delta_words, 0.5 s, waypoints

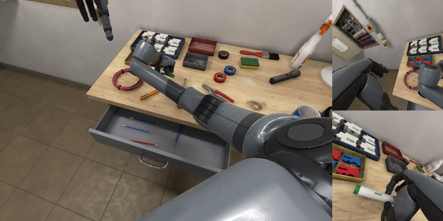R -7 567 630, 3 100 2, 74 -3 67, 4, tips 17 30 107, 25 57 108, 6 45 63, -14 43 56. L -170 227 449, 0 100 0, 45 0 -89, 96, tips 17 13 122, 29 -106 123, 6 -107 125, -18 -107 121. Camera 1518, 0 81 58, 100 0 0

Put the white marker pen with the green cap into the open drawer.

R right 75 up 21 near 183 tipnear 1 ccw 9 tipright 4 close 4t501505498i500495497m500500500r500500500 L near 1
